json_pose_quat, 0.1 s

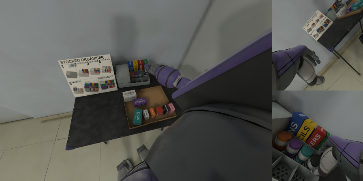R 516 -460 832, 21 -11 -97, 87 -43 23, 29, tips 15 16 125, 15 76 126, 7 45 64, -10 42 56. L 176 455 881, 27 3 -96, -81 54 -21, 40, tips 15 -19 124, 24 -74 125, 6 -75 125, -10 -40 66. Base. Head -35 55. Camera 72 -41 1416, 47 -33 -82, -57 -82 0
{"right": {"position": [0.516, -0.460, 0.832], "rotation": [0.101, 0.844, 0.523, 0.059], "gripper": 0.029, "thumb": [0.015, 0.016, 0.125], "index": [0.015, 0.076, 0.126], "middle": [0.007, 0.045, 0.064], "ring": [-0.010, 0.042, 0.056]}, "left": {"position": [0.176, 0.455, 0.881], "rotation": [0.127, -0.476, 0.869, -0.051], "gripper": 0.040, "thumb": [0.015, -0.019, 0.124], "index": [0.024, -0.074, 0.125], "middle": [0.006, -0.075, 0.125], "ring": [-0.010, -0.040, 0.066]}, "base": [0.000, 0.000, 0.000], "head": [-0.610, 0.961]}

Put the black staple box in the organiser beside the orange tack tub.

{"right": {"position": [0.509, -0.457, 0.855], "rotation": [0.097, 0.845, 0.523, 0.057], "gripper": 0.030, "thumb": [0.015, 0.014, 0.125], "index": [0.015, 0.078, 0.126], "ring": [-0.010, 0.042, 0.057]}, "left": {"thumb": [0.015, -0.020, 0.124]}}
